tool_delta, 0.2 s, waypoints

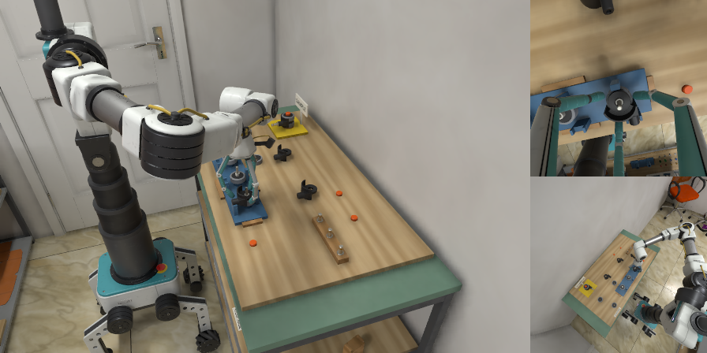R -81 708 895, 0 100 1, -45 1 -89, 58, tips 0 -35 199, 31 18 199, -30 18 199. Base. Camera 782, -2 59 81, 100 3 0

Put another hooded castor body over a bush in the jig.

R502498478500500501501t500499500i500500500m499500500 B500500500
